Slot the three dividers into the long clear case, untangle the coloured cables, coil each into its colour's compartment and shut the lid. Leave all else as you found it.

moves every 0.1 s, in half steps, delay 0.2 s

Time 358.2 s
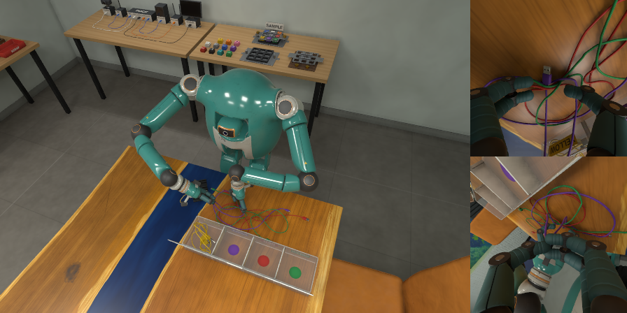C548 R462781433574567492462551577000t500494630i512503631m488501630e379736501 L491805445502600494539494408042t500531630i512471631m488471631e564751438

L500468500e496476485
L500468500e495468482
L500474500e496470485
L500486500
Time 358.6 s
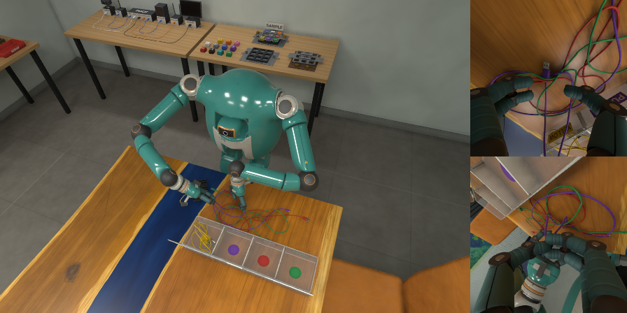C548 R462781433574567492462551577000t500494630i512503631m488501630e379736501 L491798445502600494539494408042t500531630i512471631m488471631e563746435

R500502500 L500496500
hold
hold
L514488488
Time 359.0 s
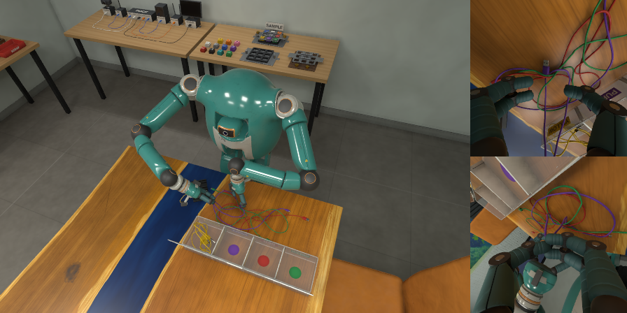C548 R462781433574567492462551577000t500494630i512503631m488501630e379736501 L491796445502600494539494408042t500531630i512471631m488471631e563744433

L531476474
L545466460
L554462453500502500500
L560462447502506507500
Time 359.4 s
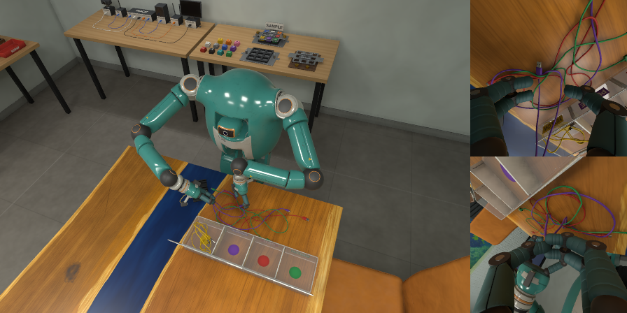C548 R462781433574567492462551577000t500494630i512503631m488501630e379736501 L497791440502600494539494408042t500531630i512471631m488471631e570740433

R501498501 L561468445504512513500
R507480504 L566472444506516517500
R516462507 L567476442506518520500
R524454510 L567478442506518520500
